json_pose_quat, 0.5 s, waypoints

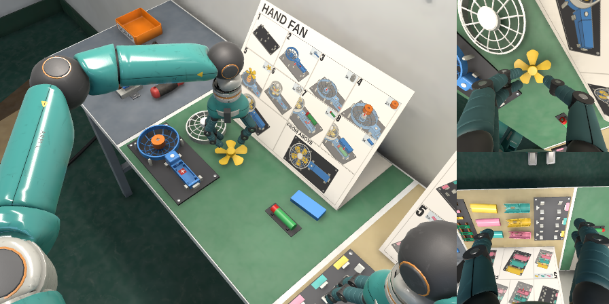R 423 -118 214, 0 0 -100, 0 100 0, 126, tips 0 -75 146, 12 74 147, -12 74 147. L 575 379 59, 0 1 -100, 73 -68 0, 33, tips 0 25 145, 12 -24 147, -12 -24 146. Base. Camera 190 -123 814, 37 49 -79, 76 -65 -5
{"right": {"position": [0.423, -0.118, 0.214], "rotation": [0.000, 0.000, 1.000, 0.000], "gripper": 0.126, "thumb": [0.000, -0.075, 0.146], "index": [0.012, 0.074, 0.147], "middle": [-0.012, 0.074, 0.147]}, "left": {"position": [0.575, 0.379, 0.059], "rotation": [0.003, -0.916, -0.401, -0.001], "gripper": 0.033, "thumb": [0.000, 0.025, 0.145], "index": [0.012, -0.024, 0.147], "middle": [-0.012, -0.024, 0.146]}, "base": [0.000, 0.000, 0.000]}

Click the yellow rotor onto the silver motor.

{"left": {"position": [0.575, 0.379, 0.027], "rotation": [0.002, -0.917, -0.398, -0.002], "gripper": 0.023, "thumb": [0.000, 0.021, 0.145], "index": [0.012, -0.019, 0.147], "middle": [-0.012, -0.021, 0.146]}}
